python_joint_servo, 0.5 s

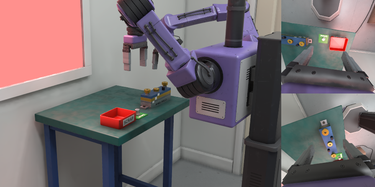R joints 146 44 42 109 -24 -84 -20, 465 -187 159, -1 16 -99, -100 6 2, 94. L joints 152 29 53 108 -11 -95 84, 412 102 230, 0 0 -100, 0 100 0, 94. Torso joints 637. Base. Camera -454 1236 538, 57 -77 -29, -80 -60 1
right.servo_j([2.541, 0.773, 0.737, 1.899, -0.416, -1.473, -0.343])
right.gripper.move(0.094)
left.servo_j([2.659, 0.511, 0.919, 1.892, -0.198, -1.658, 1.474])
left.gripper.move(0.094)
torso.move(0.637)
base.move(0.000, 0.000, 0.000)

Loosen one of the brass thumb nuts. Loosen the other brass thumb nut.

right.servo_j([2.561, 0.739, 0.718, 1.883, -0.465, -1.596, -0.381])
